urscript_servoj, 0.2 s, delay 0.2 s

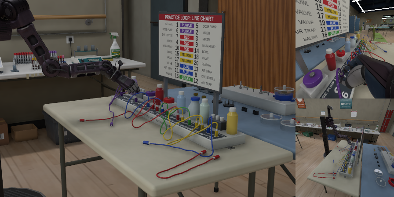R joints 18 13 42 72 -34 -47 94, 448 -573 109, 60 -27 -75, -38 -92 2, 0, tips 13 30 104, 15 48 105, 5 37 53, -9 36 47, -18 35 43. Torso joints 746. Base. Camera -1234 -1617 526, 84 49 -22, 50 -86 0
servoj([0.3095, 0.2255, 0.7404, 1.2537, -0.5947, -0.8195, 1.6442])
rq_move(254)
set_thumb([0.013, 0.030, 0.104])
set_index([0.015, 0.048, 0.105])
set_middle([0.005, 0.037, 0.053])
set_ring([-0.009, 0.036, 0.047])
set_little([-0.018, 0.035, 0.043])
set_torso([0.746])
set_base([0.000, 0.000, 0.0000])

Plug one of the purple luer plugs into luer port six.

servoj([0.3285, 0.2191, 0.7571, 1.1248, -0.6783, -0.7372, 1.7422])
set_thumb([0.016, 0.040, 0.101])
set_index([0.014, 0.039, 0.102])
set_ring([-0.009, 0.035, 0.047])
